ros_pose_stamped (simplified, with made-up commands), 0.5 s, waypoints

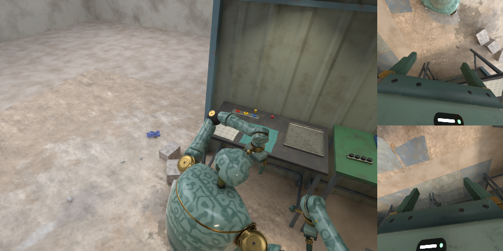R 378 -329 234, 13 -27 -96, 91 41 1, 110. L 399 79 316, 0 0 -100, 0 100 0, 110. Base. Camera -353 -445 1206, 43 68 -60, 85 -52 2
right_pose: {position: {x: 0.3785, y: -0.3285, z: 0.2342}, orientation: {x: 0.539, y: 0.829, z: -0.077, w: 0.128}}
right_gripper: {position: 0.1100}
left_pose: {position: {x: 0.3987, y: 0.0793, z: 0.3158}, orientation: {x: 0.000, y: 1.000, z: 0.000, w: 0.002}}
left_gripper: {position: 0.1100}
base: {forward: 0.0000, left: 0.0000, turn_left: 0.000}

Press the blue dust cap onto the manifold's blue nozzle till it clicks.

right_pose: {position: {x: 0.3831, y: -0.3279, z: 0.2326}, orientation: {x: 0.539, y: 0.829, z: -0.078, w: 0.128}}
left_pose: {position: {x: 0.4037, y: 0.0799, z: 0.3138}, orientation: {x: 0.000, y: 1.000, z: 0.000, w: 0.000}}
base: {forward: 0.0195, left: -0.0230, turn_left: -0.001}
